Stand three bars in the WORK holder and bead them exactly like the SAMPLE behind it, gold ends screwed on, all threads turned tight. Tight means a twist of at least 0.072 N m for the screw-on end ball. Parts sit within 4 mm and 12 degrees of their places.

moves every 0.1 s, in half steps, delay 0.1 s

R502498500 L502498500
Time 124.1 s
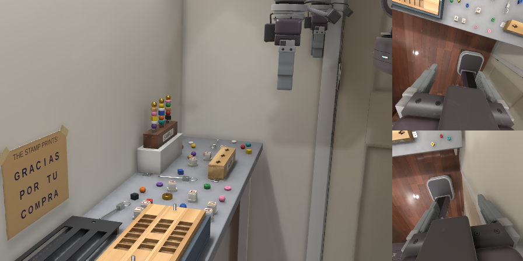C514 R601532628500600500518500598094e629417602 L548538482500600499519501598094e589425486

R501490496
R500474490
R498460476
R496450458
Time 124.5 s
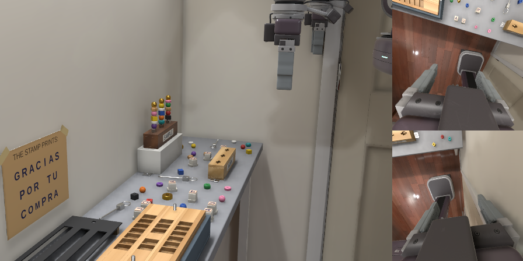C514 R600528627500600500518500598094e631416600 L548538482500600499519501598094e589425486

R495454454
R496468460
R496484472
R497496482
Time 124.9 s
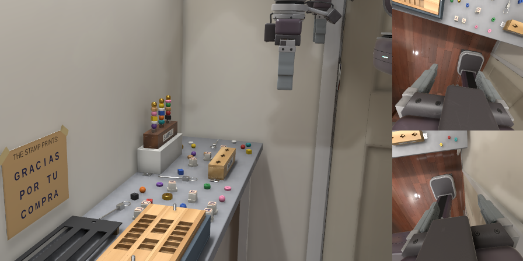C514 R599520618500600501518499598094e638413591 L548538481500600499519501598094e589425486

R498502490
R501504496
hold
hold
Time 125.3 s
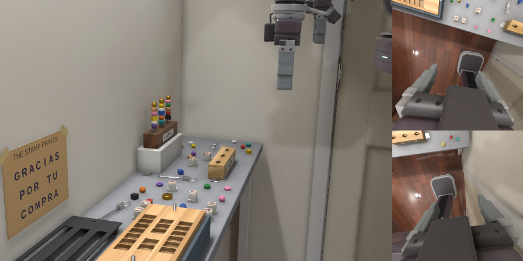C514 R598521616500600500518500598094e638412590 L548538482500600499519501598094e589425486

hold
R502500500
B502500500
B510500500
B523500500
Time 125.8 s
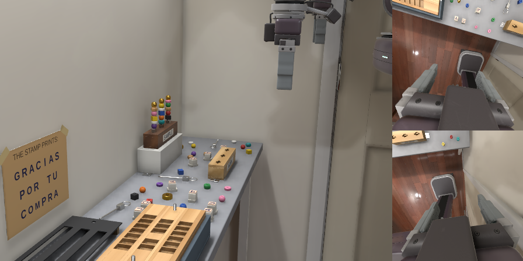C514 R598521616500600500518500598094e638412591 L548538482500600499519501598094e589425487

B533500499
B532500499
B522500500
hold
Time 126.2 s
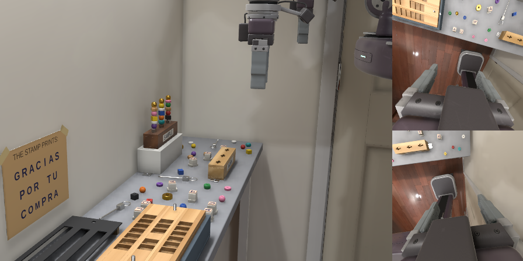C514 R582521619501600500519500598094e624413593 L532539485501600499519501598094e575425489

hold
hold
hold
hold
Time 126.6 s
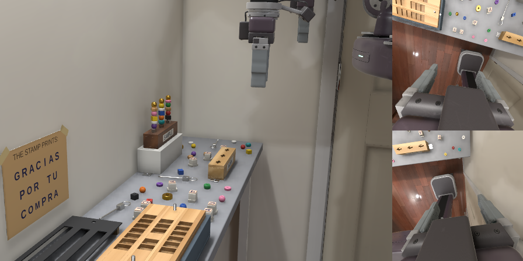C514 R586520618499600500519500598094e625412593 L536538484499600499519501598094e576424489

hold
L494502501
hold
hold
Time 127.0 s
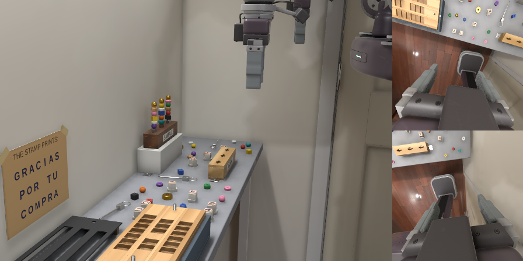C514 R584521619500600500518500598094e624413593 L533539484500600499519501598094e575425489

hold
R502502500 L502502500
R498514500e498514500 L498514500e498514500
R498528500e500530500 L498528500e500530500
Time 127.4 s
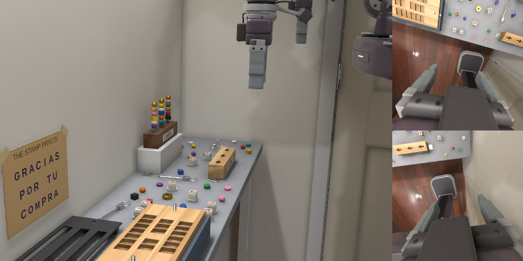C514 R584522618500600500519500598094e624414593 L534540484500600499519501598094e575426489

R500540500e498540500 L500540500e500540500
R502548500e493544505 L502548500e494546499
R504548499e494544503 L504548499e494546499
R502540500e500542500 L502540500e500542500
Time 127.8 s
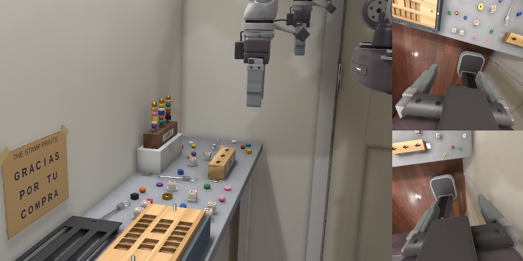C514 R584531618500600500519500598094e623420594 L534549484500600499519501598094e574433489

R502538500e502540500 L502536500e502540500
R502538500e500540500 L502538500e500540500
R502536500e502540500 L502536500e500540500
R502538500e502540500 L502538500e502540500
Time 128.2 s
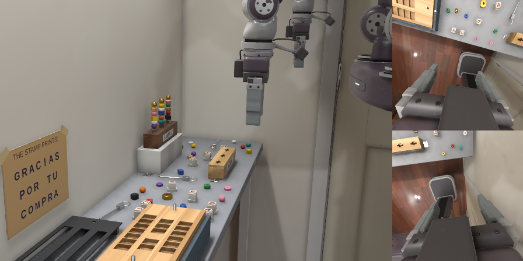C514 R584541618500600500519500598094e623432594 L534559484500600499519501598094e574445489

R502534500e504540497 L502534500e504538501
R502522500e509534495 L502522500e508530501
hold
hold
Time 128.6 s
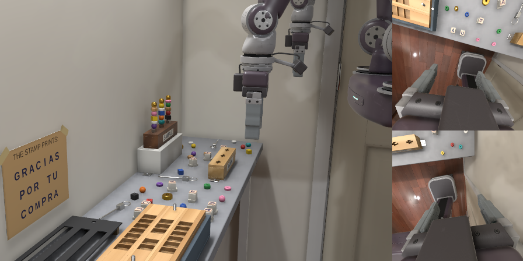C514 R584547618500600500519500598094e624438593 L534564484500600499519501598094e575451489

hold
hold
hold
R490504504500510500460
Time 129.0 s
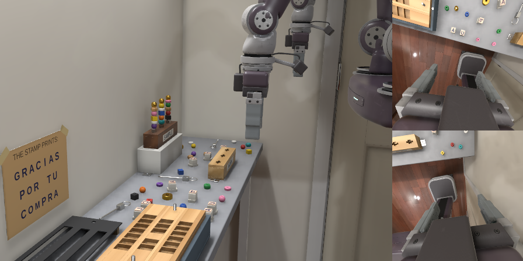C514 R584547618500600500519500598094e624438593 L534564484500600499519501598094e575451489

R475508508498520500460
R461510512496528501460
R456514515496532501460
R454516515496534501465
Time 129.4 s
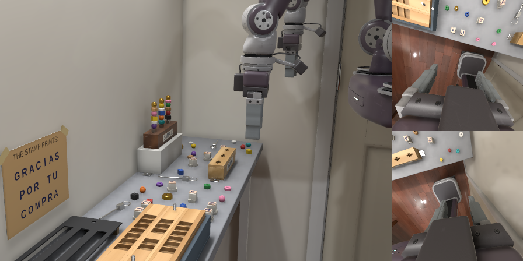C514 R578548620500600498535502594038e619440596 L534564484500600499519501598094e575451489

R452516514496536501500
R452516514498536500500
R453516513498534502500 L502498500
R453518513496534503500
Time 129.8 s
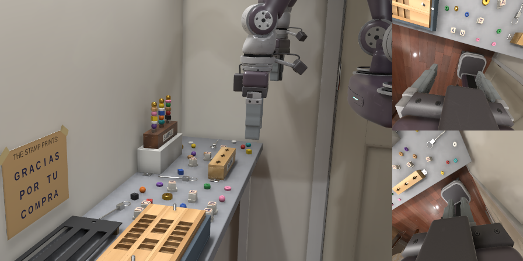C514 R565553624499600495561504579018e606445603 L534564484500600499519501598094e575451489

R454520515496536501500
R454522515496536499500
R453522513496534499500
R452522514496534501500
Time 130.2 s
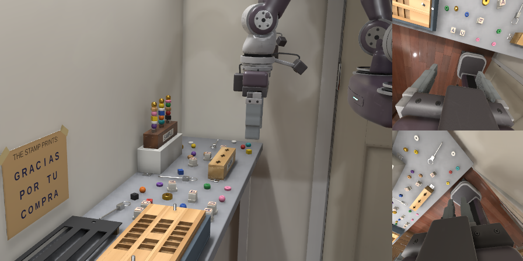C514 R554558627499600492580506560018e597451608 L534564484500600499519501598094e575451489

R453524513496534501500
R454526515498534498500
R454528515498536498500
R453532513496536499500
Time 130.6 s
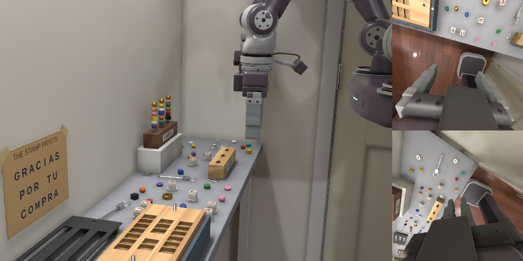C514 R543564630498599489593505536018e588459612 L534564484500600499519501598094e575451489

R452534514496534499500
R452536516496534499500
R453540513496534499500
R453548513498534498500
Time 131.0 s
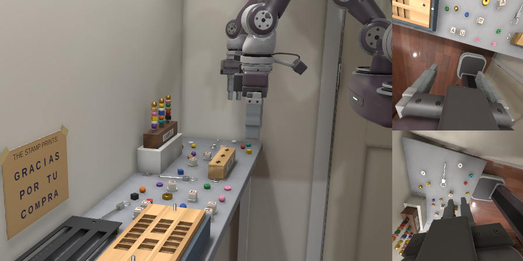C514 R534571633498599486599504513018e581467616 L534564484500600499519501598094e575451489

R453556513497534496500
R455568513495532497500
R459576512496530499500
R473570508498520500500
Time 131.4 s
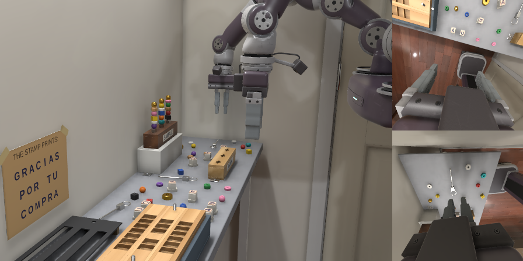C514 R523585636498599484599500488018e572482620 L534564484500600499519501598094e575451489

R486554504500510502500
R496534503500506502500
R500520500
R500510500
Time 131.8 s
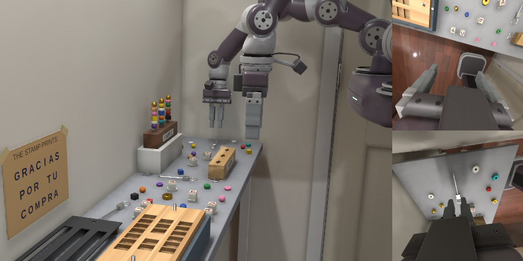C514 R520596637497598483598500480018e568494622 L534564484500600499519501598094e575451489

R502506500
R502502500
hold
hold
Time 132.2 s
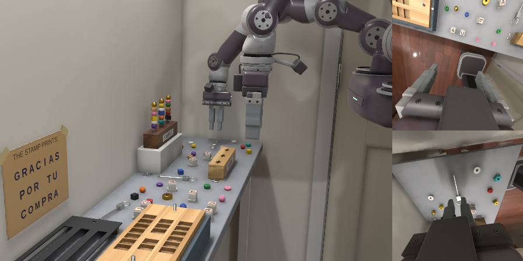C514 R520598637496598483598500480018e568495622 L534564484500600499519501598094e575451489

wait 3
R504496497
hold
R502498500
hold
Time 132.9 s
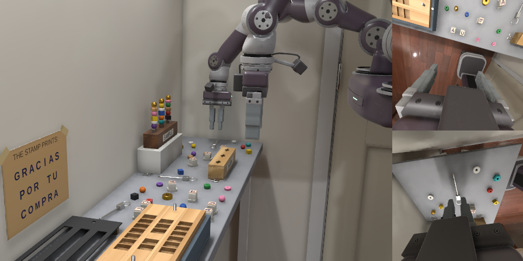C514 R520597637496598483598500480018e568495622 L534564484500600499519501598094e575451489

hold
R502510502502500500500
R505526503
R505540503
